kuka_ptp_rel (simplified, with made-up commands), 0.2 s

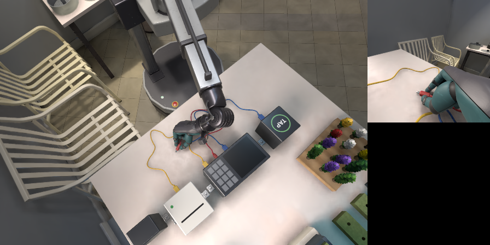R joints 12 86 155 -47 -95 148, 635 -296 15, 28 -47 -84, -86 -51 -1, 0, tips 17 39 122, 16 62 122, 7 32 74, -8 28 66, -17 31 58. Torso joints 570. Base. Camera 879 -308 906, -34 8 -94, 49 86 -10

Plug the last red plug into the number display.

PTP_REL {A1 0.11, A2 1.54, A3 -0.9, A4 -0.15, A5 -0.77, A6 -1.35}
SET_thumb({thumb_x 0.0, thumb_y 1.0, thumb_z -0.5})
SET_index({index_x 0.1, index_y -1.0, index_z -0.5})
SET_middle({middle_x 0.1, middle_y 0.1, middle_z -1.1})
SET_ring({ring_x 0.0, ring_y 0.1, ring_z -1.4})
SET_little({little_x -0.3, little_y -0.4, little_z -1.1})
